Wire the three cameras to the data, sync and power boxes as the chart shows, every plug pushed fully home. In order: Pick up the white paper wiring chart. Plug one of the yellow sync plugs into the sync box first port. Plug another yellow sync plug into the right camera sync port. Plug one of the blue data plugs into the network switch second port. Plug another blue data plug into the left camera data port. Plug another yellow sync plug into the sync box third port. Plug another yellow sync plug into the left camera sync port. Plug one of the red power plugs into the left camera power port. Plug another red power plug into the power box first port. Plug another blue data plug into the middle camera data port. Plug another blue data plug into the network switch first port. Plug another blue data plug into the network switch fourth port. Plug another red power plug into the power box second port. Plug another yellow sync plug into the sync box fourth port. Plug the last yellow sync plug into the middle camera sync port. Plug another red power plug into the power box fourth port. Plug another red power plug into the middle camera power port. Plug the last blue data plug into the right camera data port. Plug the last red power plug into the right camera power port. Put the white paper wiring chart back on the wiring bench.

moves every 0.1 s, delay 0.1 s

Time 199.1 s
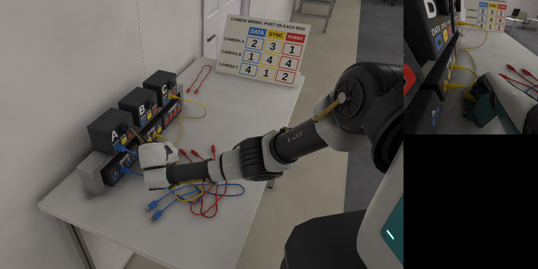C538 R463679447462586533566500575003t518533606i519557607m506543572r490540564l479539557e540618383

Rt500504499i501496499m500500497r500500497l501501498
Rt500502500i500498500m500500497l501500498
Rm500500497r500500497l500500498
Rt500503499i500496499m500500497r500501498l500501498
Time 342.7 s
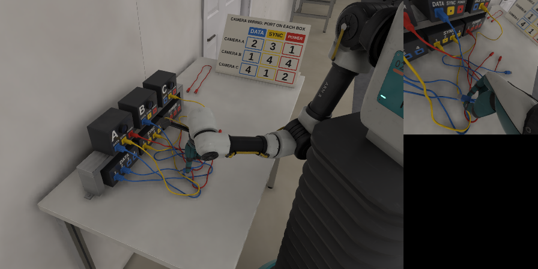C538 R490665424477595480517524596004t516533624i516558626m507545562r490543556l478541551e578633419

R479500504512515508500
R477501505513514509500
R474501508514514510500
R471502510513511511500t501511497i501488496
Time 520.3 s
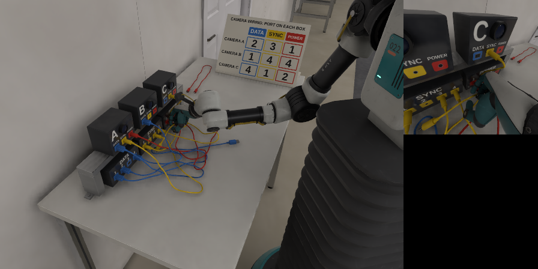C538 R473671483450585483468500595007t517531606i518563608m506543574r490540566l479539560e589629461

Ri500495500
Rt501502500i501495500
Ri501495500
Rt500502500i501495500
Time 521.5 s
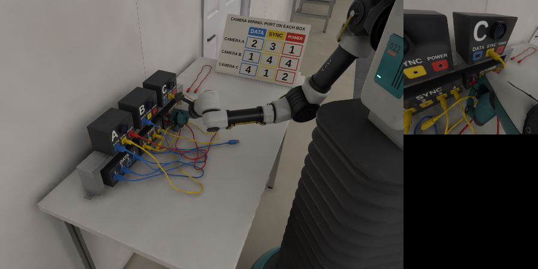C538 R473671483450585483468500595000t518537607i519552609m507543573r490540565l479539559e589629461

Rm500500497r500500497l501500497
Rm500500497r500500497
Rm500500497r500500497l501500498
Rm500500497r500500497l500500498
Rm500500497r500500497l500500498
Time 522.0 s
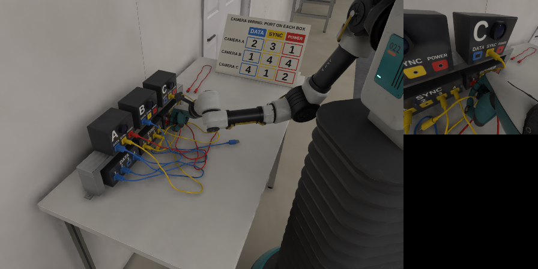C538 R473671483450585483468500595000t518537607i519552608m507543568r490540560l479540555e589629461

Rm500500497l500500498
Rm500500497r500501497l500501498
Rm500500497l500501498
Rm500501498l500501498
Rm500501498r499501499
Rm500501499l500501499
R501498499r499501499
Rr500501499
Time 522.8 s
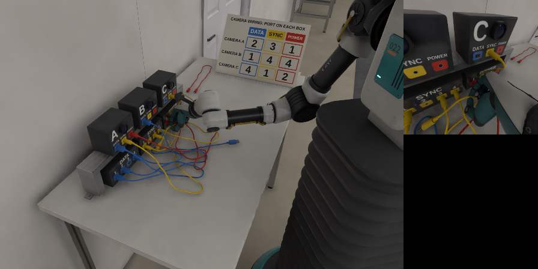C538 R473671483450585483468500595000t518537607i519552608m507545563r490542557l478541551e589629461

Rr500502499
R502499500
hold
R503497500
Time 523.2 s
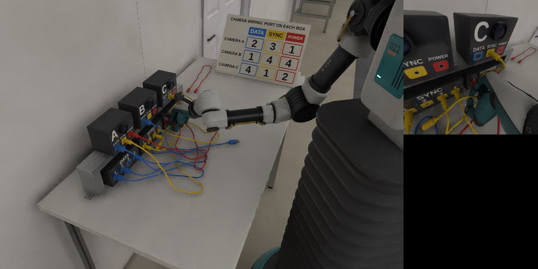C538 R473671482450585483468500595000t518537607i519552608m507545563r490543556l478542551e589629461

R505493499
R507487497
R509480496
R513474495
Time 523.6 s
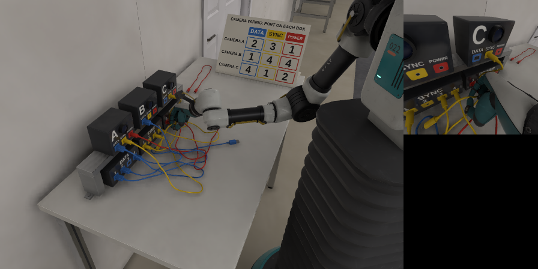C538 R474668482450585483468500595000t518537607i519552608m507545563r490543556l478542551e591629462

R516467495500502500500
R519462495500505500500
R520460496500508500500
R521460499500511500500
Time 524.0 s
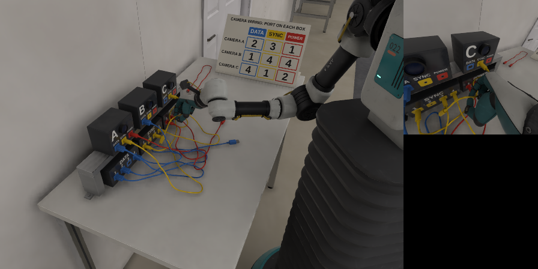C538 R480655480449585485472500596000t518537607i519552608m507545563r490543556l478542551e595630464

R523461504501512500500
R522464509501512500500
R519469513500511500500
R513477512500509500500
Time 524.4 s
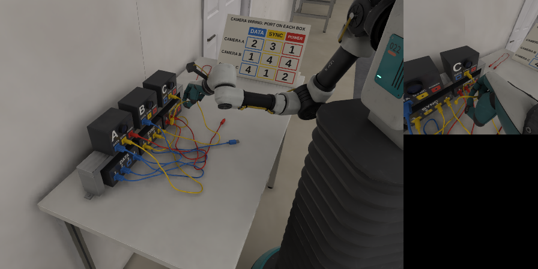C538 R488640482447585493487500599000t518537606i519552608m507545563r490543556l478542551e595629467

R507488507
hold
hold
hold
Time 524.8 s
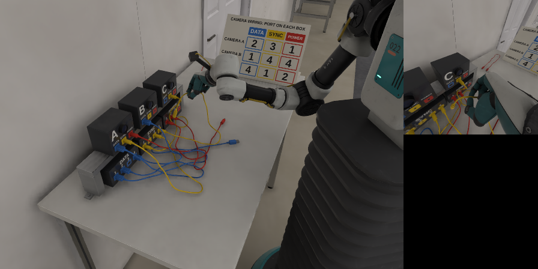C538 R490636485447585497493500600000t518537606i519552608m507545563r490543556l478542551e594628468

hold
hold
hold
hold
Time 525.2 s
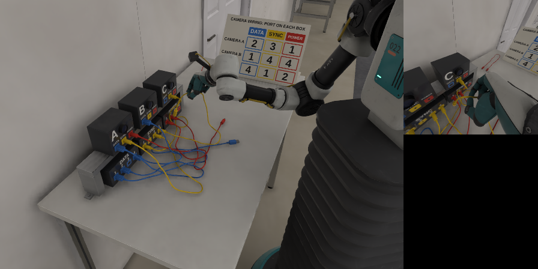C538 R490636485447585497493500600000t518537606i519552608m507545563r490543556l478542551e594628468

hold
hold
hold
R509499510500504498500
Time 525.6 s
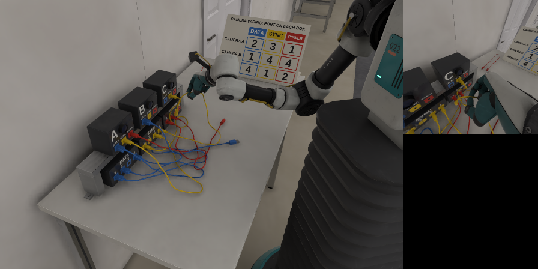C538 R490636485447585497493500600000t518537606i519552608m507545563r490543556l478542551e594628468

R515499521500508496500
R520499532500510493500
R522501538500511492500
R522503543500511492500
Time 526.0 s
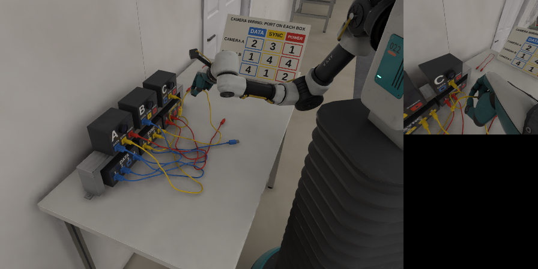C538 R496636496454589502505500600000t518537606i519552608m507545563r490543556l478542551e595623480

R522505546500511492500
R520507549499509493500
R519508550499508493500
R516511547499507494500
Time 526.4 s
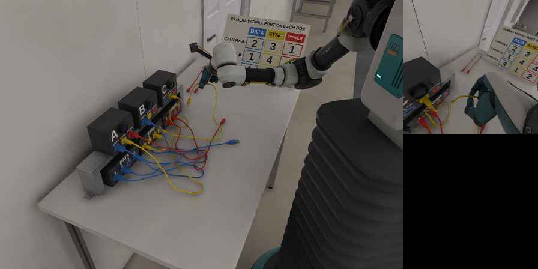C538 R504640514464593506518500598000t518537606i519552608m507545563r490543556l478542551e599610498

R513514541500506495500
R511518531500505497500
R511520523
R512521514500501500500
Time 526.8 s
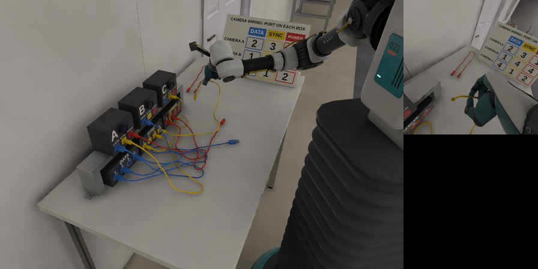C538 R507646527469595508524500597000t518537606i519552608m507545563r490543556l478542551e601604504

R516522509500499500500
R521525504500498501500
R525527503501497501500
R529529501501496502500
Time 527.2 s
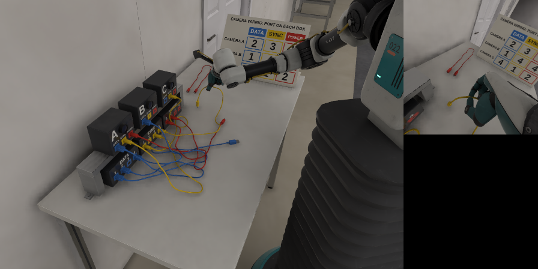C538 R513658530469595507522500598000t518537606i519552608m507545563r490543556l478542551e607604505

R532530500501496503500
R534529500501495504500
R533528500500495505500
R529526501500495505500
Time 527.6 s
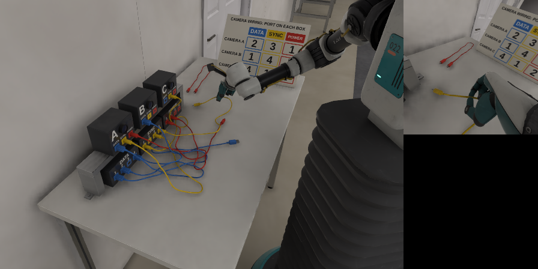C538 R523669529465594506516499599000t518537606i519552608m507545563r490543556l478542551e619602506

R524523500500495504500
R516516500501497503500
R510509500
R505503500500500502500
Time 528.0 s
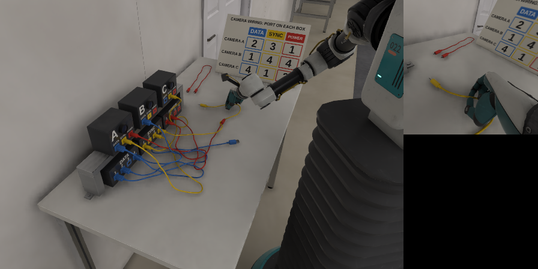C538 R531677529460592505511500599000t518537606i519552608m507545563r490543556l478542551e625603504

R503500500
hold
hold
hold
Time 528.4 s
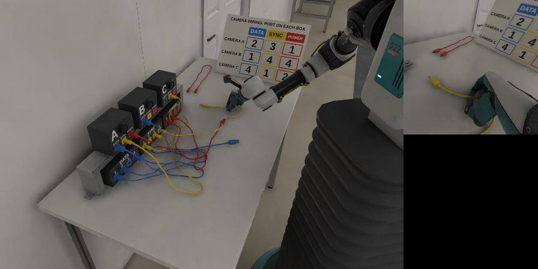C538 R531678529459591504511500599000t518537606i519552608m507545563r490543556l478542551e626603504

hold
hold
Rt500504498i501496497r500500501
Rt500499499i500503499m500498503r500499502l501498502
Rt500493500i499511500m500500506r500499505l500499504
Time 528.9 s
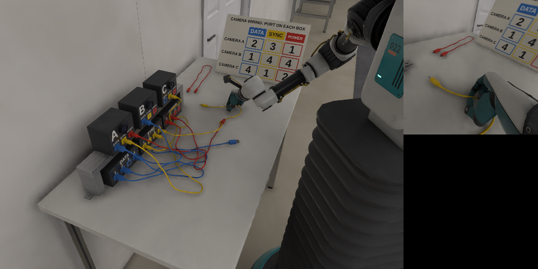C538 R531678529459591504511500599000t518537606i519552608m507544564r490543557l478541552e626603504

Rt499490502i498514500m500499507r500498505l500498505
Rm499500506r500499504
Rt499496500m499500506l500500502
Rt500499499r500500502l501500502
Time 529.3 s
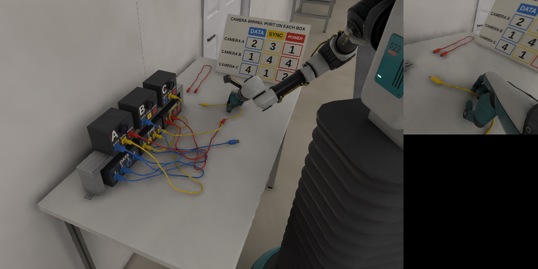C538 R531678529459591504511500599012t517528608i517566608m506543571r490541562l478539556e626603504

Rr500500502
Rr500500502l500500502
Rr500500502l500500502
R503495501
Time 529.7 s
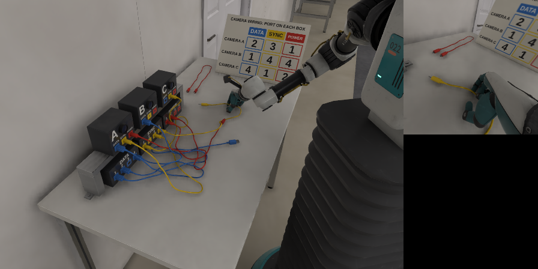C538 R531678529459591504511500599013t517528607i517567608m506544574r490541565l478539559e626603504

R503489501r500499501
R500483501r500499501
R495479501
R494481502501500500500
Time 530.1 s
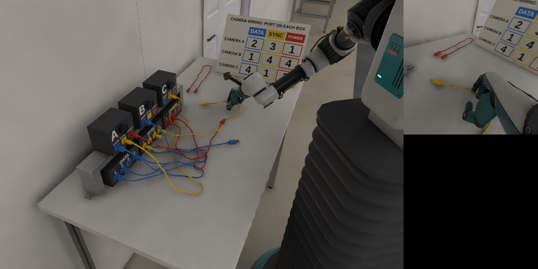C538 R530673530459591504511500599013t517528607i517567608m506544574r490540566l478539560e624597509

R498488501
hold
R503497500
hold
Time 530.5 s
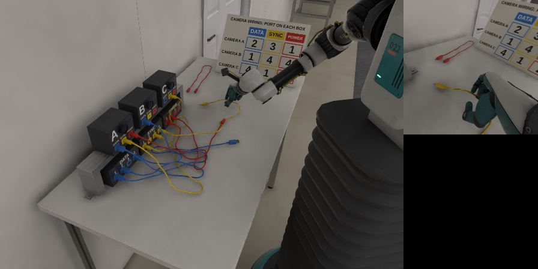C538 R529671530459591505511500599013t517528607i517567608m506544574r490540566l478539560e623595510

R502496501501500500500t500501500
R502487504505499499500i500499500
R502477507509498499500
R497470511511497503500
R492469514511497508500
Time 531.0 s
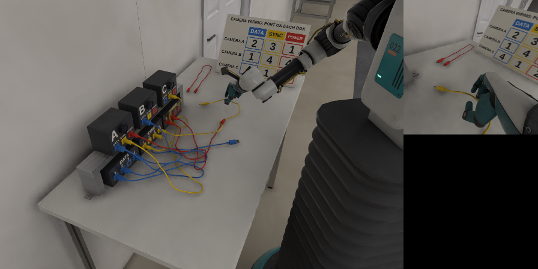C538 R528666531460591511509492599012t517529607i517566608m506544574r490540566l478539560e621589513

R485473516507497513500
R481480515502497514500
R483493509494496507500
R489503503489495500500
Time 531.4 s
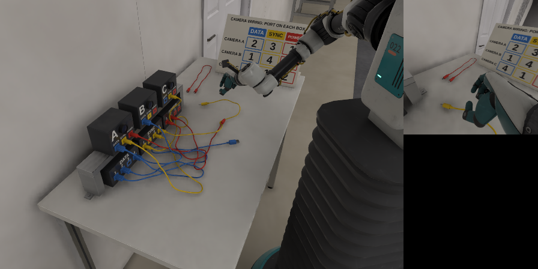C538 R520657537446583515507487599012t517529607i517566608m506544574r490540566l478539560e617583517

R493509502489495497500
R494510504493497498500
R494512501
R495513496499500500500
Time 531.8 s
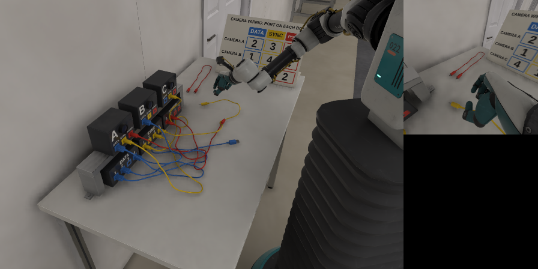C538 R515663537448586501501499600012t517529607i517566608m506544574r490540566l478539560e616589514

R498509495500500500500
hold
hold
hold
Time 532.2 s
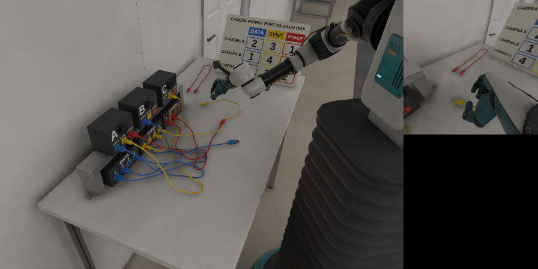C538 R513666536449586500501500600012t517529607i517566608m506544574r490540566l478539560e617596510

R493509499500501500500t500501499i500498499
R484520496500502500500t501503498i501496498m500500498r500500498l501500498
R481525493t500501500i500499500m501500500r499500500l501500500
R485521494t500502499i500497499m500500499r500500499l500500499
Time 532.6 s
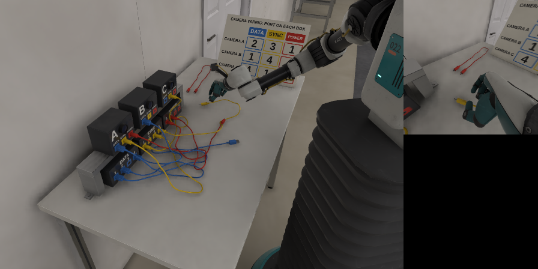C538 R509671535449586501502500600009t518530605i518564607m506543573r490540565l479539559e612609500

R493516496t500499501i500501501m500500501r500500501l500500501
R499512498
R503508500
R503505500
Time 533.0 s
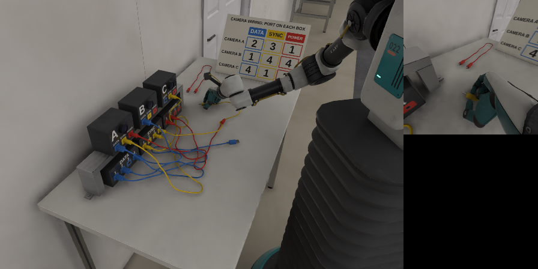C538 R505678534449586501502500600009t518530606i518565608m506543574r490540566l479539559e609615494

hold
Rm500500501
hold
hold
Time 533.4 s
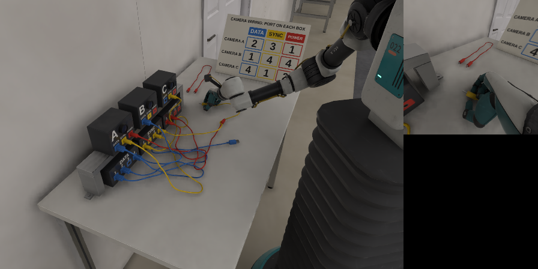C538 R505679534449586501502500600009t518530606i518565608m506543573r490540566l479539560e609615493

Rt499505500i500495500
Rt500505500
Ri500495500
Ri500501500
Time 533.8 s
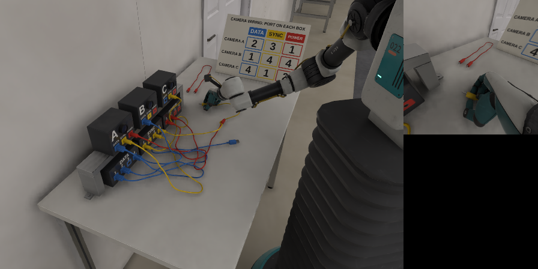C538 R505679534449586501502500600004t518534606i518561608m506543574r490540566l479539560e609615493

Ri500501500
Rt500498500i500499500
Rt500499499i501496499m500501500r500500499l500500499
Rt500502498i501494498m500500497r500500497l500500497
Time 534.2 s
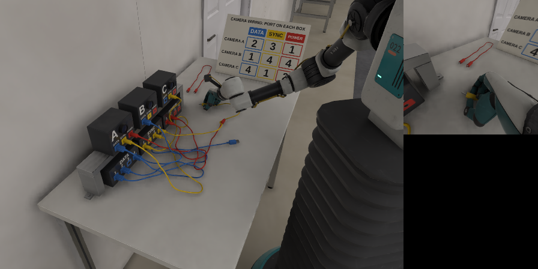C538 R505679534449586501502500600003t518534606i518561608m506543574r490540566l479539560e609615493

Rt500505498i501493498l501500497
Rm500500497r500500497
Rm500500497r500500497l501501498
Rt500505498i501495498m500500497l501500498
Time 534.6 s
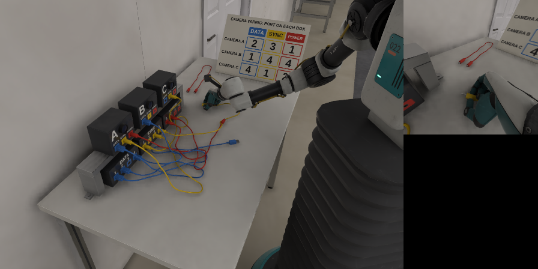C538 R505679534449586501502500600002t518534605i519558607m506543570r490540562l479539557e609615493

Ri501494498m500500497r500500497l500500498
Rt500505498m500500497l500500498
Rm500500497r500501497l500500498
hold
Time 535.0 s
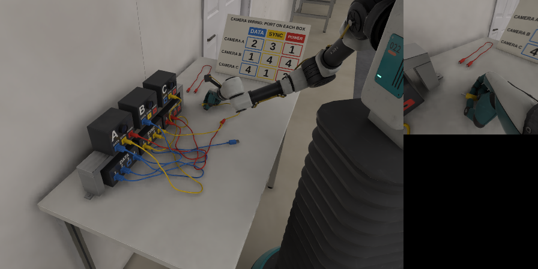C538 R505679534449586501502500600001t518535606i519558607m506543566r490540559l479540554e609615493

Rt501506498m500501498r500501498l500501498
hold
Rm500501499
Rt500503498i500497498m500500502r500500501l500500501
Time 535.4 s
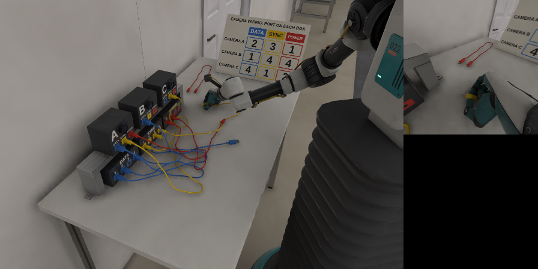C538 R505679534449586501502500600002t518535606i519558608m506545564r490541557l478541552e609615493

Rt499498500i499503500m500500506r500499504l501498503
Rt499495502i499506500m500501507r500499508l500499505
Rt499494502i499507500m500498506l500499504
Ri499506501m500498504r499501504
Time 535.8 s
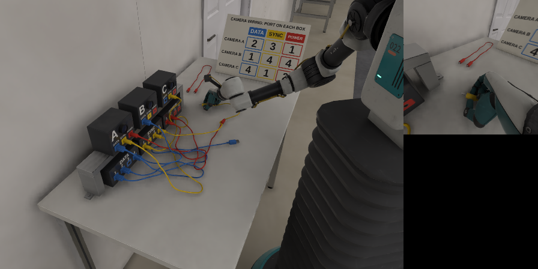C538 R505679534449586501502500600007t518532606i518563607m506544571r490540564l478539556e609615494

Rt499495501i499504501m500499504r500500502l500500502
Ri500501501r500500501
Rr500500501l501500502
Rt499499500
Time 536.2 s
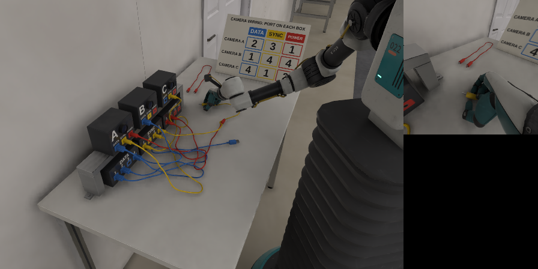C538 R505679534449586501502500600011t518528607i518565608m506543574r490540566l479539559e609615494

Rt500503499i500497499m500501500r500500499
Rt500506498i501495498m500500497r500500497l500500498
Rt500507498i501494498
Rm500500497r500500497l501500497
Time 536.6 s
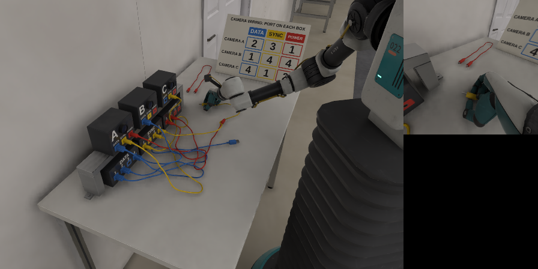C538 R505679534449586501502500600004t518533605i518561606m507543571r490540564l479539557e609615493

Rt500501500i500499500m500500497r500500497
Rt500498501i500501501m500500497r500500497l501501498
Rt499497502i499502502m500501498r500501498l500501499
R504499501500499500500m500500501r500501501l500500501
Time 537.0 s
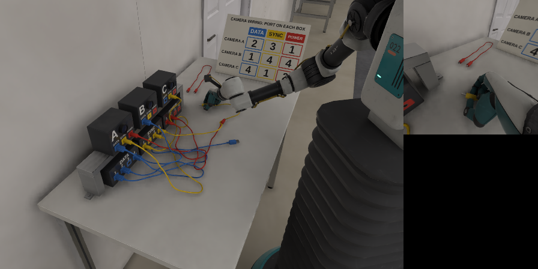C538 R505679534449586501502500600004t518534605i518561607m507543568r490540561l479540555e609615493

R506499502500496500500m500500503r500500502
R506500503500496500500
R505500502m500500503r500500502l500500502
R504500501
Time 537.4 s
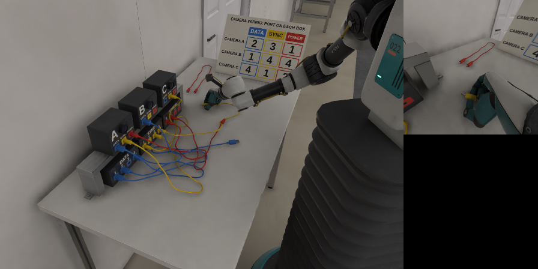C538 R506679535449586499498500600005t518532606i518561608m507543571r490540563l479539557e610614495

hold
Rt500502500i500499500m500500501r500500501
Rt500504499i501497499m499500500r499500500
Rt500506498i501495498m500500497r500500497l500500498
